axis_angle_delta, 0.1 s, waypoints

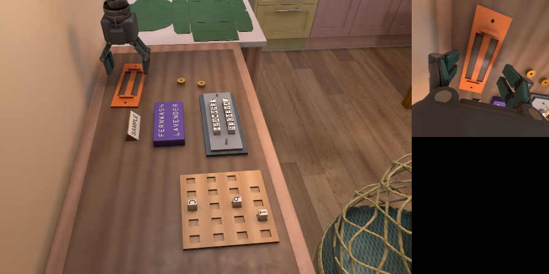R 968 -127 67, -1 0 -100, -99 -17 1, 88. Camera 630 606 555, 11 -71 -70, -99 -16 1

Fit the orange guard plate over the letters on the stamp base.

position: 0.0 0.1 -0.4; rotation: 0.78 -0.61 -0.11 0.4
